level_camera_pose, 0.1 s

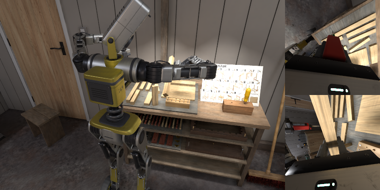R 176 614 1272, -75 56 35, 63 77 10, 30. L -172 576 1379, 1 100 -1, 83 0 56, 42. Base. Camera 1620, -2 53 85, 100 4 0
R544654568425556535563577510030 L457644595501600499583500556042 B500500500

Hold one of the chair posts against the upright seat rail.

R542653564413527540539588526019 L458643594501600499583500556032
